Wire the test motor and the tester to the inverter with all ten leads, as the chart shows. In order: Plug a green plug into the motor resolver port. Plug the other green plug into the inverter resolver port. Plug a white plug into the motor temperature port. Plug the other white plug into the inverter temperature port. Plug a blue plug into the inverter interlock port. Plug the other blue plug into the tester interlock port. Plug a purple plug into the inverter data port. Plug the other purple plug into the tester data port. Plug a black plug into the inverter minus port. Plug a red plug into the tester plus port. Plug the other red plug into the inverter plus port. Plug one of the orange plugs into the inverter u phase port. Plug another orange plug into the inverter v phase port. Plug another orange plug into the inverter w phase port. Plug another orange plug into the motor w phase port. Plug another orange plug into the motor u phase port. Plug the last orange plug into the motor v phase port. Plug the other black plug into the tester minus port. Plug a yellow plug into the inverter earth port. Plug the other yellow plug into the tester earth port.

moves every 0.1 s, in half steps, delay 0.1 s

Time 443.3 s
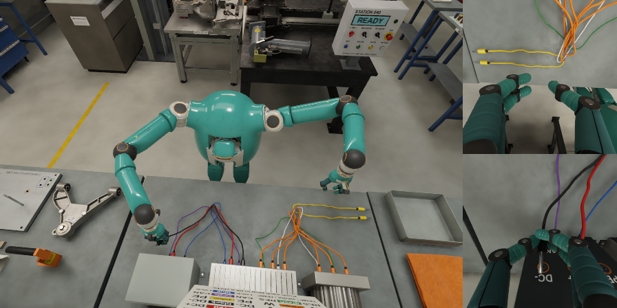C553 R420754319499599489600500498000t500492644i512501641m488516648e385690392 L610724364501600500400501509026t500522645i512478647m488479646e626667437

hold
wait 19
Rt500515493m500473487
hold
hold
hold
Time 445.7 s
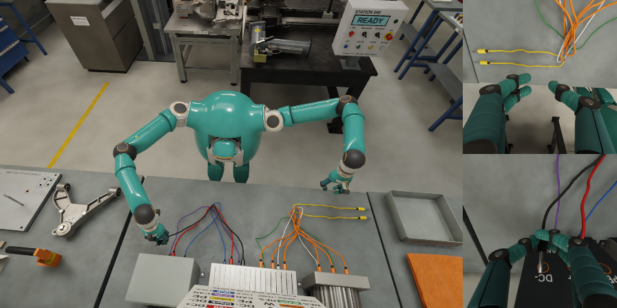C553 R420754319499599489600500498000t500491644i512501641m488516647e385690392 L610724364501600500400501509026t500522645i512478647m488479646e626667437

hold
hold
hold
hold
hold
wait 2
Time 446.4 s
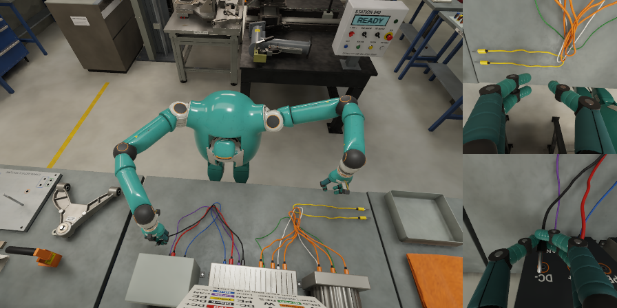C553 R420754319499599489600500498000t500491644i512500641m488516647e385690392 L610724364501600500400501509026t500522645i512478647m488479646e626667437

R495504512
R490510527
R480520546500502500500
R471526559500506500500
R464532569500514500500
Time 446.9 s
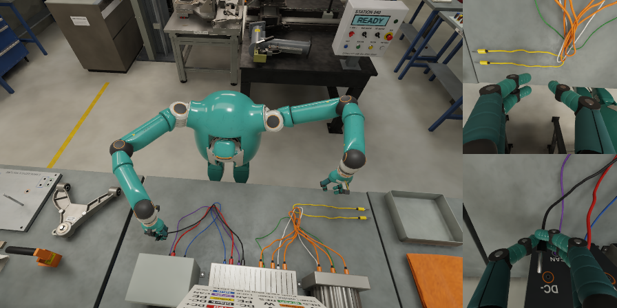C553 R417757327499599489600501497000t500491644i512500641m488516647e380691396 L610724364500600500400500509026t500522645i512478647m488479646e626667437

R462536574500522500500
R462538574502524498500
R460538570502524498500
R458544564502524500500
R459550556502524500500
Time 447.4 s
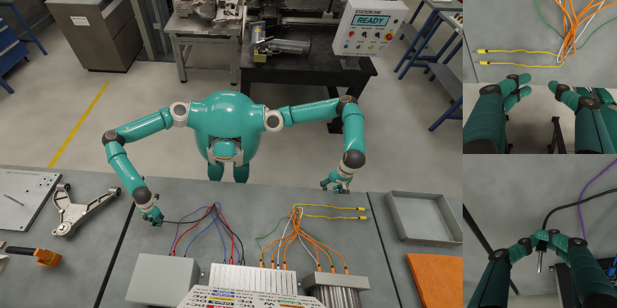C553 R406767346498599489597500477000t500491644i512500640m488516647e367691411 L610724364500600500400500509026t500522645i512478647m488479646e626667437

R465548535500518500500
R475542514500510500500
R484534497500506500500t500517491m500475488
R489528489
R491524485
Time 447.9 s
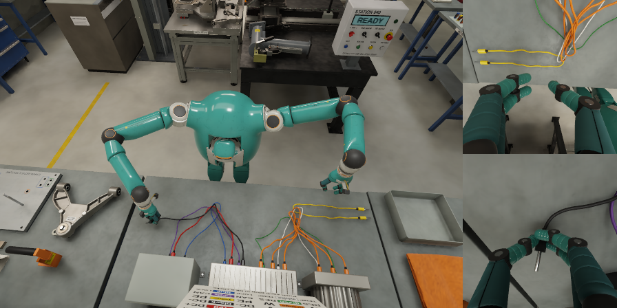C553 R399778351497599490594500465000t500491644i512500640m488516647e363694418 L610724364501600500400501509026t500522645i512478647m488479646e626667437

R493520485
R495512490
hold
Rt500511495i500504503m500479491
hold
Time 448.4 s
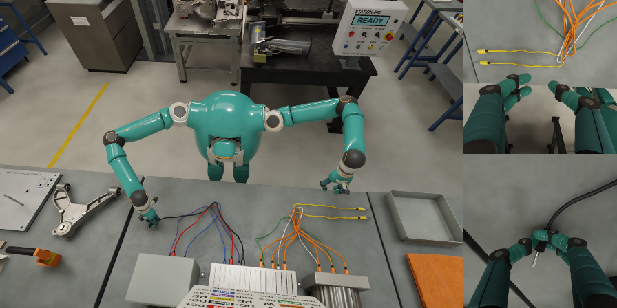C553 R397782349497599490594500465000t500491644i512499640m488516647e364697416 L610724364501600500400501509026t500522645i512478647m488479646e626667437

Rt500510496i500505503m500480491
Rt500509496i500504502m500483493
Rt500504499i500502501m500493498
Rt500500499i500501500m500501500
Rt500499499i500502500m500502500
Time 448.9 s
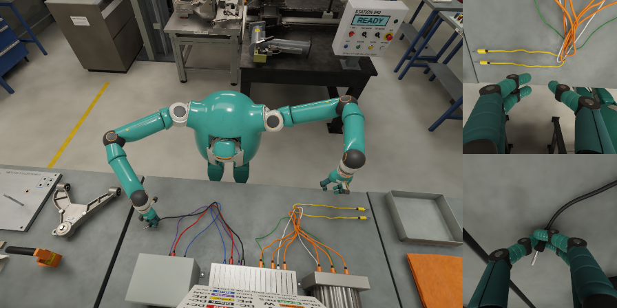C553 R397782349497599490594500465001t500490645i512499640m488516648e364697416 L610724364501600500400501509026t500522645i512478647m488479646e626667437

Rt500497499i500503500m500503499
Rt500495501i500504501m500505500
Rt500488501i500515504m500509500
Rt500481501i500526505m500516500
Rt500475500i500531505m500522499
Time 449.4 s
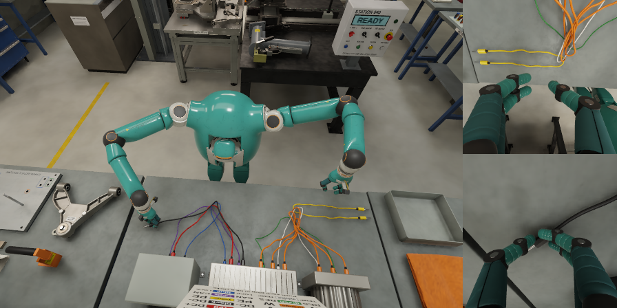C553 R397782349496599490594500465018t500481645i512509642m488524647e364697416 L610724364501600500400501509026t500522645i512478647m488479646e626667437

Rt500473500i500534504m500528499
Rt500472500i500544500m500534497
Rt500480500i500546496m500531496
Ri500538493m500521496
Ri500525493
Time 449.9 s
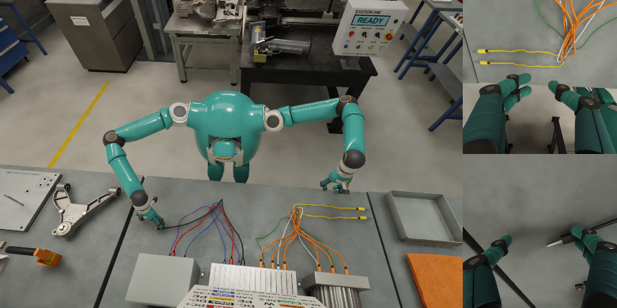C553 R397782349497599490594500465106t500443646i512563646m488570644e364697416 L610724364501600500400501509026t500522645i512478647m488479646e626667437

Ri500512495m500501500
Ri500488504m500492503
Ri500480506m500487504
Ri500482505m500486503
Ri500486503m500490501
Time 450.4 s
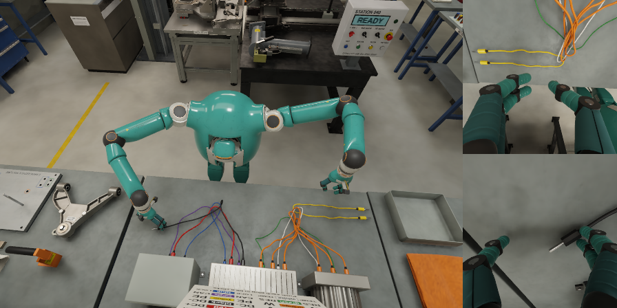C553 R398781349497599490594500465108t500441645i512567645m488566646e364697416 L610723364501600500400501509026t500522645i512478647m488479646e626667437

Ri500489502
Ri500490502
Ri500491502
hold
hold
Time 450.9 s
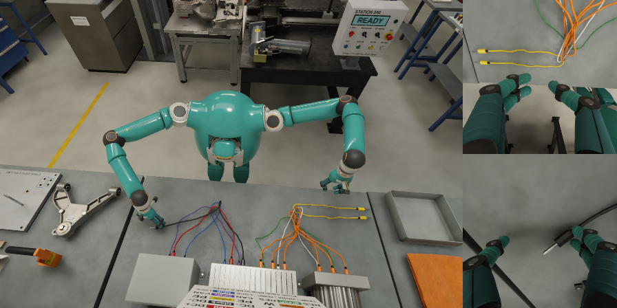C553 R398781349497599490594499465100t500441646i512558646m488558646e364697416 L610724365501600500400501509026t500522645i512478647m488479646e626667437

Ri500494501
hold
hold
Ri500495501
hold
hold
Ri500496501
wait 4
R498490500i500496501e502488498
R498474500
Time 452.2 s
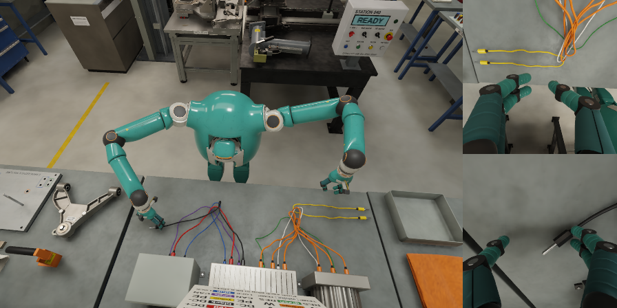C553 R398781349497599490594499465100t500441646i512557647m488558646e364697416 L610724365501600500400501509026t500522645i512478647m488479646e626667437

R500466500i500499500
R502468500i500503499
R502478500
R500490500i500503499
hold
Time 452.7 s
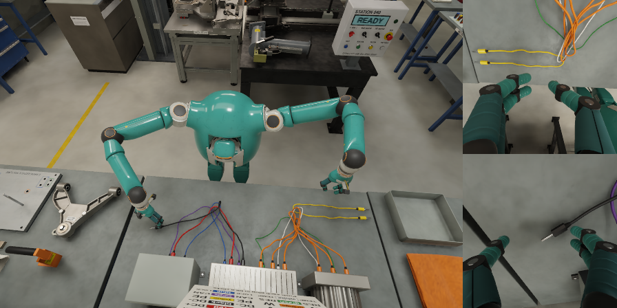C553 R398774349496599490594500465100t500441646i512557647m488558646e363693417 L610723364501600500400501509026t500522645i512478647m488479646e626667437

hold
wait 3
R502500500500486500500t500507500i500493500m500492500
R504500500500470500500t500512500i500488500m500487500
R502500500500448500500t500511500i500487500m500487500
R502500498500428500500t500507500i500488500m500487500
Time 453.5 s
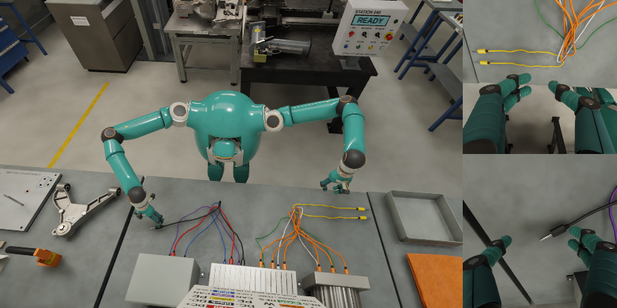C553 R398774349497599490597500475088t500447646i512552646m488552646e363693417 L610723364501600500400501509026t500522645i512478647m488479646e626667437

R502500498500412500500t500504500i500488500m500487500
R502500498500404500500t500504500i500488500m500488500
R502500498502400500500t500506500i500488500m500488500e502498498
R504500498502398500500t500508500i500488500m500488500
R504500498500396500500t500511500i500488500m500489500
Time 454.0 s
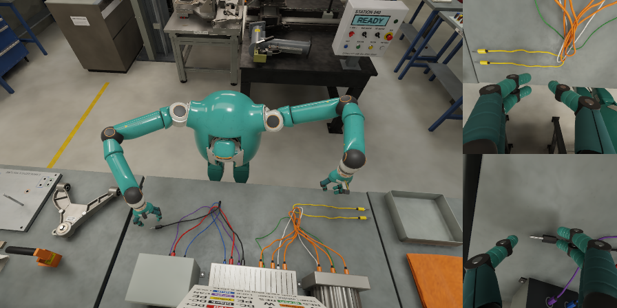C553 R398774348505599491585500553060t500456646i512534646m488533646e363693418 L610723364501600500400501509026t500522645i512478647m488479646e626667437

R502502498500398500500t500512500i500494500m500496500
R502500498500398500500t500512500i500495500m500496500
R504500498500398500500t500512500i500496500m500496500
R504500498500398500500t500505498i500494499m500495499
R504500498502396500500t500503499i500498500m500498500e512504479
